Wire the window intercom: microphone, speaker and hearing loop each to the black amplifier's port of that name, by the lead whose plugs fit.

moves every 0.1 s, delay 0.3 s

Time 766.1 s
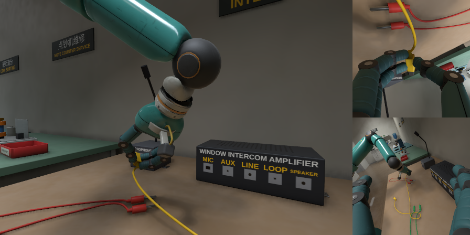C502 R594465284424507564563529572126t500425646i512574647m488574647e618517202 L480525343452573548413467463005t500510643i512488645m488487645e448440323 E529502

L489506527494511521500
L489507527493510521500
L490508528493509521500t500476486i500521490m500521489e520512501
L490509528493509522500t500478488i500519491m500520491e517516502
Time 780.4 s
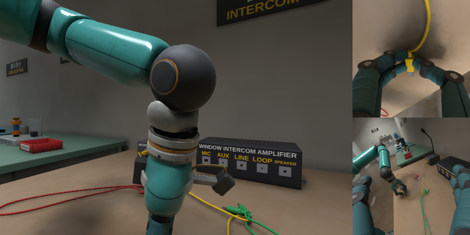C502 R594465284424507564563529572126t500425646i512574647m488574647e618518201 L494548309485597519496519402005t500509642i512488645m488487645e442461329 E529502

L500490501e497490499
L500485501t500479488i500519491m500520491
L500483500
L500488500
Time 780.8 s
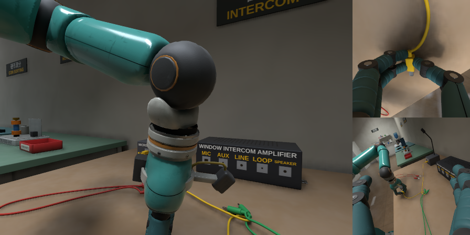C502 R594465284424507564563529572126t500425646i512574647m488574647e618518201 L494546309485597519496519402005t500510642i512488645m488487645e442460329 E529502

hold
hold
hold
L498496505502501496500
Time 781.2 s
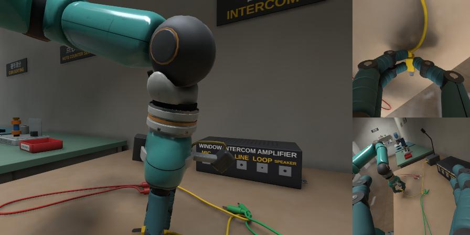C502 R594465284424507564563529572126t500425646i512574647m488574647e618517202 L494541310485597519496519402005t500510642i512488645m488487645e440456328 E529502

L496491512503501492500
L493487518504501488500
L492484521505502486500
L491483523506502485500
L492484523506502485500
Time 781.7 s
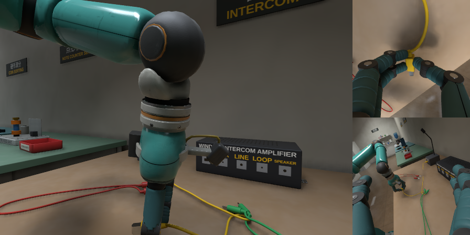C502 R594465284424507564563529572126t500425646i512574647m488574647e618517202 L493539312491597522496521402005t500510642i512488645m488487645e435455327 E529502

L494487517505501489500
L496491511504501493500
L498496506502501496500
hold
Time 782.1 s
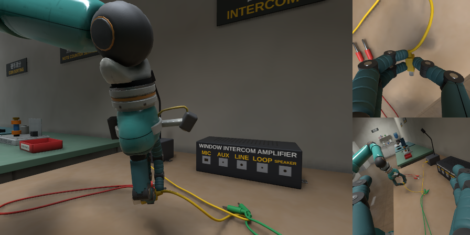C502 R594465284424507564563529572126t500425646i512574647m488574647e618517202 L490532322513595529499530405005t500510642i512488645m488487645e414453321 E529502

hold
hold
hold
B501500500
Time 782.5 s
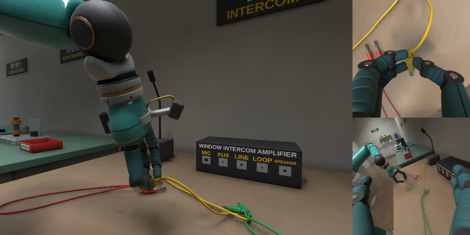C502 R594465284424507564563529572126t500425646i512574647m488574647e618517202 L489529325520593532500533406005t500510642i512488645m488487645e407452317 E529502

B504496500
B511489500
B519481500
B525474500
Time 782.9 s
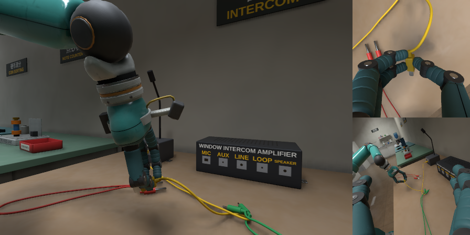C502 R594465284424507564563529572126t500425646i512574647m488574647e618517202 L489529325520593533500533406005t500510642i512488645m488487645e408453318 E529502

B529470500
B531468500
B531469500
B528472500
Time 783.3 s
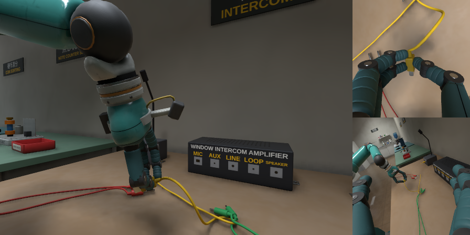C502 R594465284424507564563529572126t500425646i512574647m488574647e618517202 L489529325520592533500533406005t500510642i512488645m488487646e408453318 E529502

B523477500
B516483500
B509491500
hold
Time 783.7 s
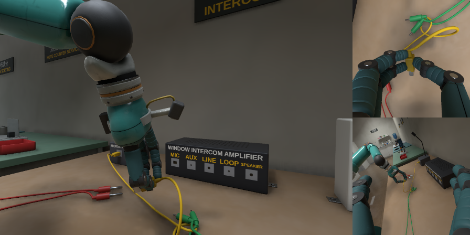C502 R594465284424507564563529572126t500425646i512574647m488574647e618517201 L489529325519593532500533406005t500510642i512488645m488487646e407452317 E529502

hold
hold
hold
hold
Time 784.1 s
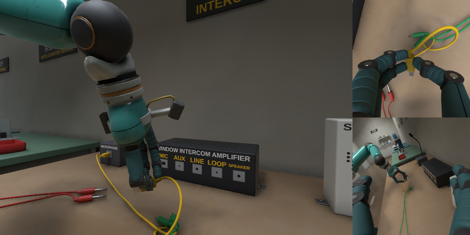C502 R594465284424506564563529572126t500425646i512574647m488574647e618517202 L489529325519593532500533406005t500510642i512488645m488487646e407452317 E529502

hold
hold
hold
hold
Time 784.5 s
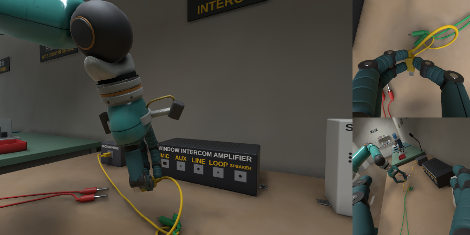C502 R594465284424507564563529572126t500425646i512574647m488574647e618517202 L489529325519593532500533406005t500510642i512488645m488487646e407452318 E529502

L500499500500501501500
L500494503502504504500
L500489505504507508500
L500488507505511512500
L499489509505515516500
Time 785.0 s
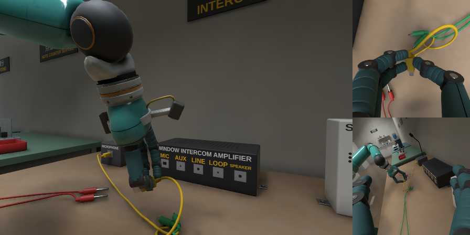C502 R594465284424507564563529572126t500425646i512574647m488574647e618517202 L489529325519593532499533406005t500510642i512488645m488487646e408452318 E529502

L499491511505516518500
L499493512505516518500
L498495512505515518500
L497497513504515518500
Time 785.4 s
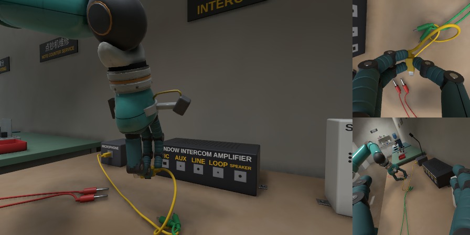C502 R594465284424507564563529572126t500425646i512574647m488574647e618517202 L488525328509593536479537410005t500510642i512488645m488487646e413450319 E529502

L498499514503516519500e521494505
L498500514502516519500
L498501514502515519500
L498502514501514519500
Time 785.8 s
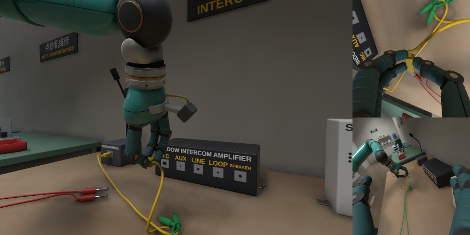C502 R594465284424507564563529572126t500425646i512574647m488574647e618517202 L487522333493590542449533421005t500510642i512488645m488487646e421448322 E529502

L499503513500514520500
L499503513499514520500
L499504513499514520500
L499505513498514520500
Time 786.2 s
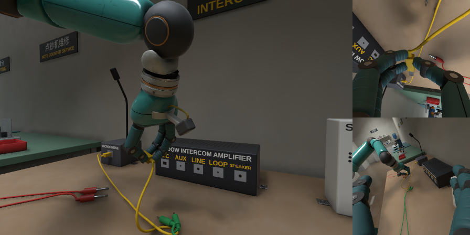C502 R594465284424507564563529572126t500425646i512574647m488574647e618517202 L486522340478585548425516436005t500510642i512488645m488487646e430447324 E529502

L499506513497513520500
L499506514497512521500
L499506513497512521500e525502501
L500507513496512521500
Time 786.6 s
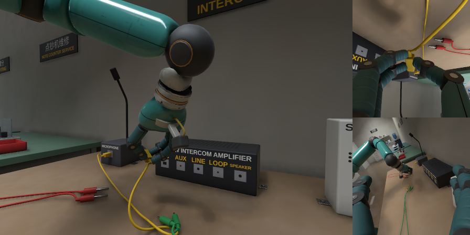C502 R594465284424507564563529572126t500425646i512574647m488574647e618517202 L485524346464577552412490453005t500510642i512488645m488487646e439448326 E529502

L500507513495511521500
L500507513494510521500
L501507512494510521500
L501508512493510521500
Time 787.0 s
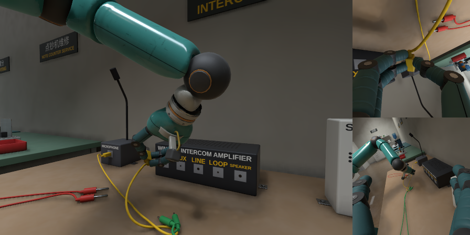C502 R594465284424507564563529572126t500425646i512574647m488574647e618517202 L484526352450566556413460470005t500510642i512488645m488487645e450449327 E529502

L501509512493509521500
L501508512493508522500
L502509512492507522500
L502509512491507522500
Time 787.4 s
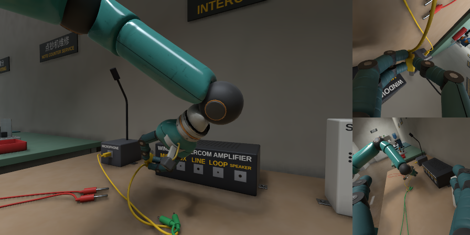C502 R594465284424507564563529572126t500425646i512574647m488574647e618517202 L484529357441556558425435485005t500510642i512488645m488487646e460454327 E529502

L502509512491506522500
L503510512491505521500t500477487i500521491m500521490e525518494
L504509511491504520500t500479488i500519491m500520491e524517493
L504509511492504519500
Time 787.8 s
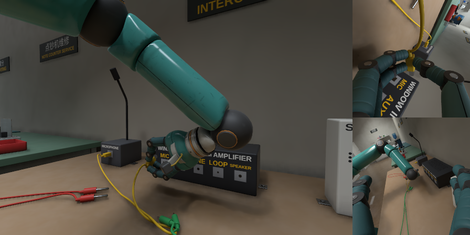C502 R594465284424507564563529572126t500425646i512574647m488574647e618517202 L485532363430539560453412504005t500510642i512488645m488487645e470460326 E529502

L504509511494503514500
L504509510496502508500
L503506506
L501502502
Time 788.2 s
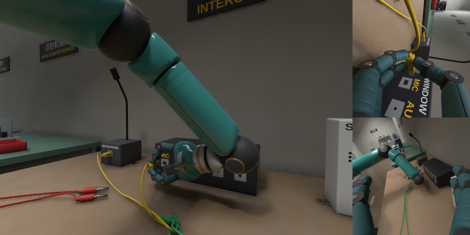C502 R594465284424507564563529572126t500425646i512574647m488574647e618517202 L486536368424525560483403518005t500510642i512488645m488487646e479468323 E529502

L500500500500500500500
L500500500
L500500500
L500500501
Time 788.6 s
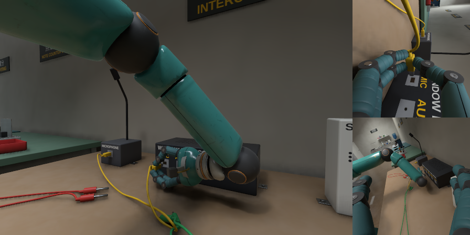C502 R594465284424507564563529572126t500425646i512574647m488574647e618517202 L487538371423521561490403521005t500510642i512488645m488487646e482472322 E529502

L501500504
L502501508
L503501511
L503501510
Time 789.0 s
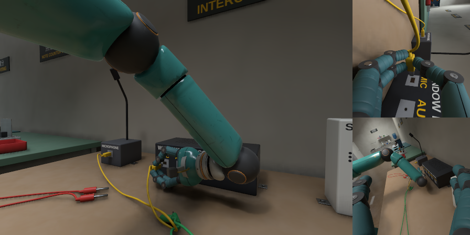C502 R594465284424507564563529572126t500425646i512574647m488574647e618517202 L487538371423521560490403522005t500510642i512488645m488487646e482472322 E529502

L502501506
hold
hold
hold
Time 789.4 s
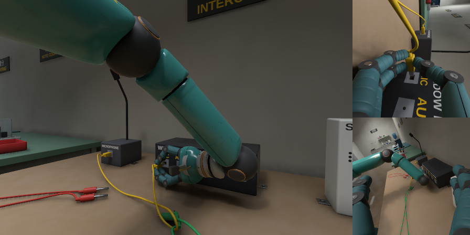C502 R594465284424507564563529572126t500425646i512574647m488574647e618517202 L488538375423521560490403521005t500510642i512488645m488487646e483474321 E529502

L502500503
L504500505
L504500505
L502500505
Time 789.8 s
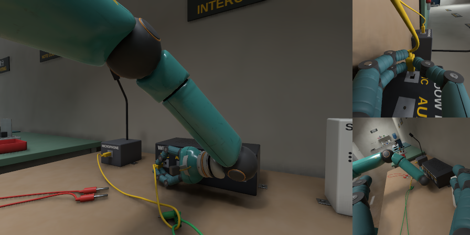C502 R594465284424507564563529572126t500425646i512574647m488574647e618517202 L488539375423521560490403522005t500510642i512488645m488487646e483475321 E529502

L502500505
L503500505t500475485i500522489m500523489
Lt500472482i500525487m500525487
Lt500469479i500528485m500528485
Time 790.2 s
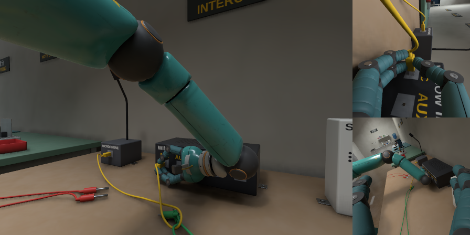C502 R594465284424507564563529572126t500425646i512574647m488574647e618517202 L490539377423521560490403522005t500510642i512488645m488487645e484476321 E529502

hold
hold
L502500504
L503500506
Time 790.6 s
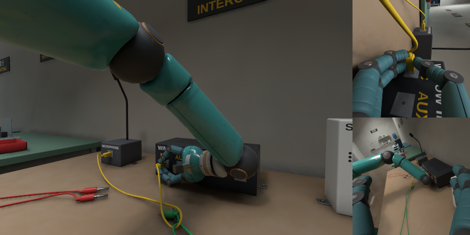C502 R594465284424507564563529572126t500425646i512574647m488574647e618517202 L490539378423521560490403522005t500510642i512488645m488488645e485477321 E529502

L505500507
L506500509
L506500510
L506499511
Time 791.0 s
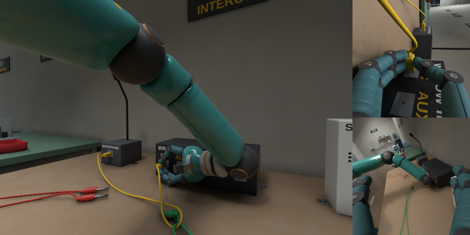C502 R594465284424507564563529572126t500425646i512574647m488574647e618517202 L490539379423521560491403522005t500509642i512487645m488488645e485477321 E529502

L506499511
hold
hold
L502500504
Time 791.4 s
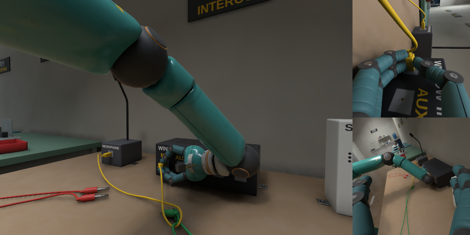C502 R594465284424507564563529572126t500425646i512574647m488574647e618517202 L491538380422521559491403522005t500509642i512487645m488488646e486478320 E529502

L499500501
L498500500
L499500499
hold
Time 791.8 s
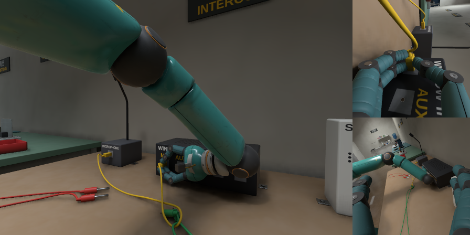C502 R594465284424507564563529572126t500425646i512574647m488574647e618517202 L491538379423521560491403522005t500509642i512488645m488488646e486478320 E529502

Lt500471482i500526487m500527486
Lt500476486i500522490m500523489
Li500522489
Lt500474484i500523488m500524488
Lt500481490i500517492m500518492
L500500500t500496499i500504499m500505498
Lt500508503i500495501m500496501
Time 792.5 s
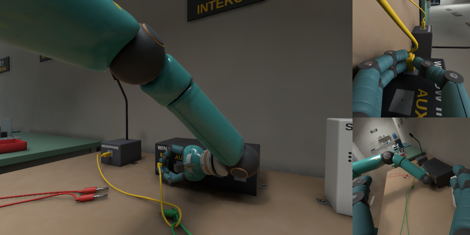C502 R594465284424507564563529572126t500425646i512574647m488574647e618517202 L491538379423521560490403521005t500510643i512488645m488487646e485477320 E529502

L501500499t500509503i500494501m500495501
L505499495t500510502i500494501m500495500
L509496489499500499500t500505501i500497501m500497500
L507489482498502493500t500501500i500499500m500499500e495474503
L501482479497504487500t500499500
L494479479495505483500i500501500
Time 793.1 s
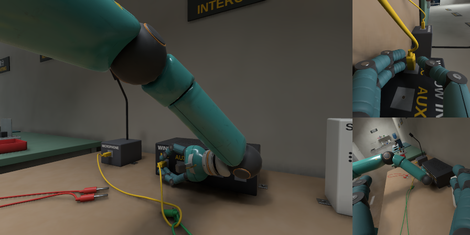C502 R594465284424507564563529572126t500425646i512574647m488574647e618517202 L492538377423521560490403522020t500520646i512482647m488482647e485477320 E529502

L490479480494506481500
L489478480495506480500
L489479480495506480500
L488479480495506480500
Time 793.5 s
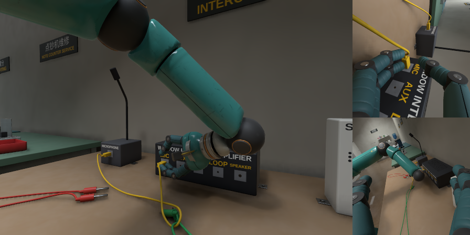C502 R594465284424507564563529572126t500425646i512574647m488574647e618517202 L492531369433539563473408528021t500519646i512482647m488482647e478462323 E529502

Re499500500 L487479481495506480500e445471496
L488480481495506481500
L489481481495506482500
L491484484496506484500
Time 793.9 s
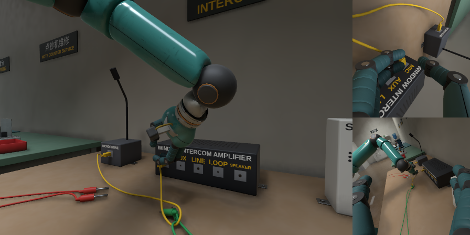C502 R594465284424507564563529572126t500425646i512574647m488574647e618517202 L488523360455561565450422538020t500519646i512482647m488482647e456446325 E529502

L492487489497504487500
L496493494499502493500
L499498498
hold
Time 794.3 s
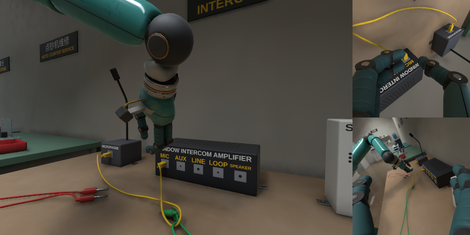C502 R594465284424507564563529572126t500425646i512574647m488574647e618518202 L484516352479574564436440548020t500519646i512482647m488482647e433439321 E529502

hold
hold
hold
hold
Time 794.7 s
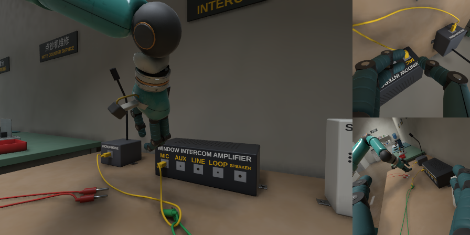C502 R594465284424507564563529572126t500425646i512574647m488574647e618518202 L483515351483575564434443549020t500519646i512482647m488482647e427438320 E529502

L499501501
hold
L499500500
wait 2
E498508
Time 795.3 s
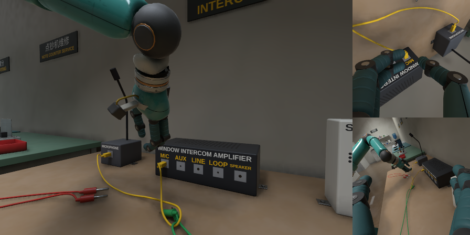C502 R594465284424507564563529572126t500425646i512574647m488574647e618518202 L483515352482575564434443549020t500519646i512482647m488482647e427438320 E529502

E491531
E484560
E478579
E479578
E485554
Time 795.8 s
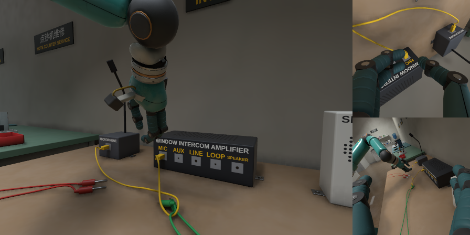C506 R593463285422507563562529573126t500425646i512574647m488574647e618516204 L481513351481575564433443548020t500519646i512482647m488482647e425437318 E528506

hold
hold
hold
hold
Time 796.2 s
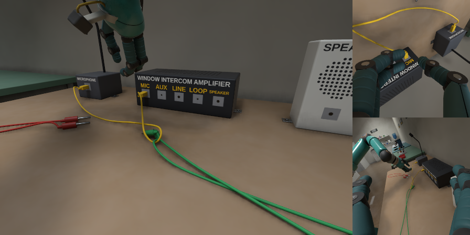C523 R588457292418507556556529578126t500425646i512574647m488574647e620509213 L471506349476575562430443542020t500519646i512482647m488482647e418430312 E523523

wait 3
B500498500
B500494500
B500488500
B500483500
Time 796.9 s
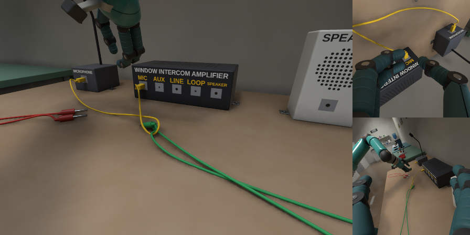C524 R588456293417507556555529578126t500425646i512574647m488574647e620509214 L470506349476575562430443542020t500519646i512482647m488482647e417430312 E523524

B500478500
B501474500
B501470501
B501468501
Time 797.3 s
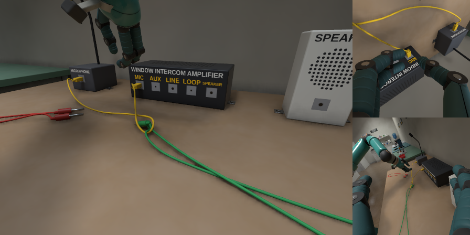C524 R588456293417507556555529578126t500425646i512574647m488574647e620509214 L470506349476575562430443542020t500519646i512482647m488482647e418430311 E523524

B501466500
B501464500
B501463501
B501463501
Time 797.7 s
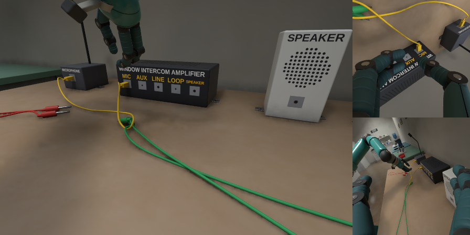C524 R588456293417507556555529578126t500425646i512574647m488574647e620509214 L470506349476575562430443542020t500519646i512482647m488482647e417430311 E523524

B500464500
B500466500
B501468500
B501470501
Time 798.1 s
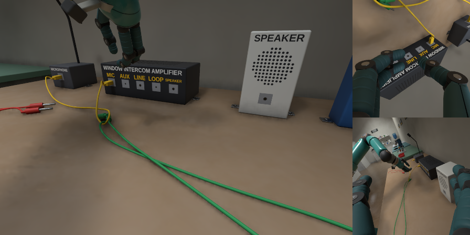C524 R588456293417507556555529578126t500425646i512574647m488574647e620509214 L470506349476575562430443542020t500519646i512482647m488482647e417430312 E523524

B501474501
B500478500
B500482500
B500487500
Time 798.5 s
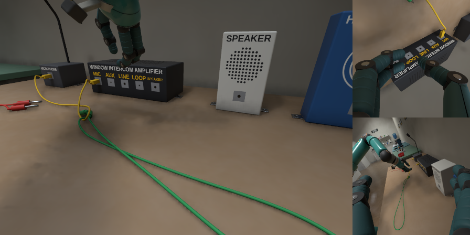C524 R588456293417507556555529578126t500425646i512574647m488574647e620509214 L470506349476575562430443542020t500519646i512482647m488482647e417430312 E523524

B500492500
hold
hold
hold
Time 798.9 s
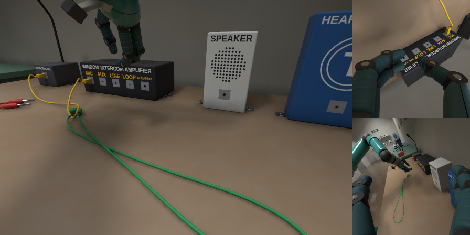C524 R588456293417507556555529578126t500425646i512574647m488574647e620509214 L470506349476575562430443542020t500519646i512482647m488482647e417430312 E523524

Lt500503501i500496501m500497501
Lt500518505i500482504m500482504
Lt500535505i500462504m500465504
Lt500547499i500454499m500458500
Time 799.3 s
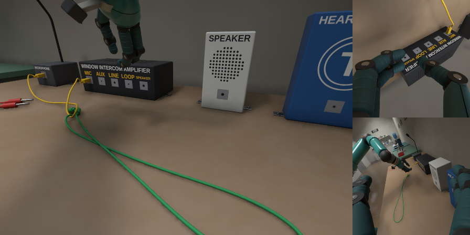C524 R588456293417507556555529578126t500425646i512574647m488574647e620509214 L470506349476575562430443542020t500519646i512482647m488482647e418430311 E523524

Lt500536496i500461496m500461496
Lt500523494
Lt500510497
hold
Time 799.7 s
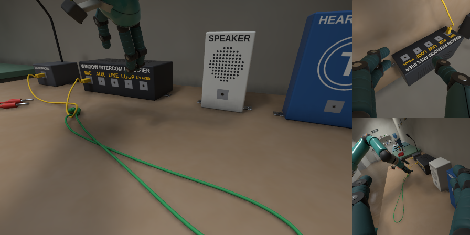C524 R588456293417507556555529578126t500425646i512574647m488574647e620509214 L470506349476575562430443542086t500552651i512448651m488451651e417430312 E523524

hold
L497502498502497496500t500495500i500505500m500504500
L493504496504494491500t500488500i500512500m500511500
L489507494505490487500t500489500i500511499m500511500
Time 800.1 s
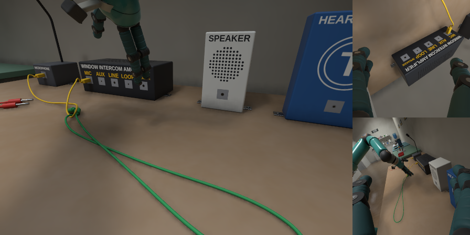C524 R588456293417507556555529578126t500425646i512574647m488574647e620509214 L470506349476575562430443542126t500575646i512426647m488427647e417430312 E523524

L487509493505488484500t500490499i500509498m500510499
L486510493505486482500t500493499i500509499m500510499
L486511493503486481500t500494500i500511500m500510500
L487511493501486481500t500495500i500512500m500511500
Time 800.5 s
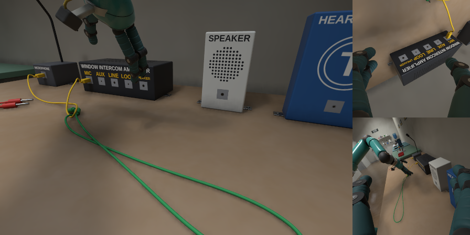C524 R588456293417507556555529578126t500425646i512574647m488574647e620509214 L468507347479574563420450533111t500565646i512437648m488436647e413431311 E523524

L487511494500485482500t500494500i500512498m500512498
L487512494500484483500t500492500i500512494m500511495
L487512494498484483500t500492500i500513487m500512488
L488512494496485483500t500491498i500512486m500513486
